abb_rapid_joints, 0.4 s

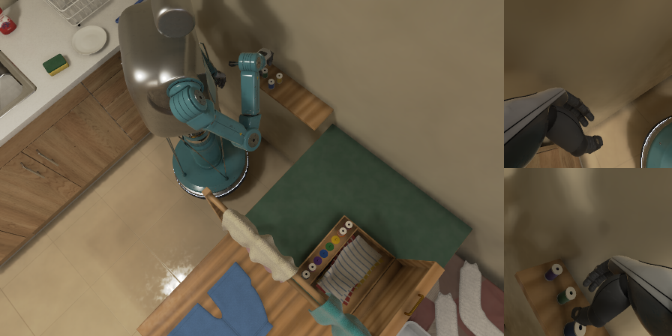R joints 34 12 -48 131 24 -96 15, 369 11 987, 10 3 -99, 65 76 9, 42, tips 15 18 124, 21 75 126, 4 75 125. L joints 2 34 -66 65 -11 -39 118, 163 293 513, -26 -21 -94, -72 -60 34, 30, tips 15 -24 124, 21 -69 125, 4 -69 125. Torso joints 346. Base. Camera 161 -876 2226, 4 35 -94, 97 -25 -6
T_ROB_R: MoveAbsJ [34.4,12.1,-47.6,130.6,23.9,-95.7,14.9], vmax, fine, tool0;
T_ROB_R: g_MoveTo 41.9;
T_ROB_R: Set_thumb [15.2,18.5,124.1];
T_ROB_R: Set_index [20.8,75.5,125.8];
T_ROB_R: Set_middle [4.4,75.3,125.3];
T_ROB_L: MoveAbsJ [1.8,33.6,-66.4,64.8,-11.0,-38.9,118.3], vmax, fine, tool0;
T_ROB_L: g_MoveTo 29.8;
T_ROB_L: Set_thumb [15.1,-24.4,124.1];
T_ROB_L: Set_index [20.9,-69.3,125.5];
T_ROB_L: Set_middle [3.7,-69.2,125.4];
Set_torso [345.8];
Set_base [0.0,0.0,0.0];

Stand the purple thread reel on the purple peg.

T_ROB_R: MoveAbsJ [40.6,10.8,-57.4,126.4,26.3,-90.2,18.7], vmax, fine, tool0;
T_ROB_R: g_MoveTo 42.1;
T_ROB_R: Set_thumb [15.3,18.2,124.1];
T_ROB_R: Set_index [20.8,75.4,125.3];
T_ROB_R: Set_middle [4.4,75.4,125.3];
T_ROB_L: g_MoveTo 29.9;
T_ROB_L: Set_thumb [15.2,-24.2,124.1];
Set_base [-0.1,0.0,0.0];
